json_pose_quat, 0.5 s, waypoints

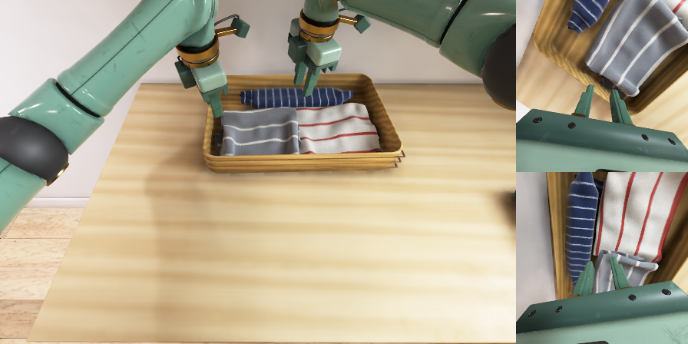R 682 -101 890, 12 4 -99, -90 -41 -12, 30. L 619 92 886, 16 -3 -99, -90 -42 -13, 30. Base. Head 0 54. Camera 196 0 1235, 58 0 -81, 0 -100 0
{"right": {"position": [0.682, -0.101, 0.890], "rotation": [0.048, -0.838, 0.541, -0.039], "gripper": 0.030}, "left": {"position": [0.619, 0.092, 0.886], "rotation": [0.029, -0.840, 0.536, -0.076], "gripper": 0.030}, "base": [0.000, 0.000, 0.000], "head": [0.000, 0.949]}

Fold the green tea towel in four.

{"right": {"position": [0.656, -0.110, 0.895], "rotation": [0.030, -0.918, 0.392, -0.050], "gripper": 0.033}, "left": {"position": [0.615, 0.101, 0.890], "rotation": [0.022, -0.921, 0.383, -0.067], "gripper": 0.033}}
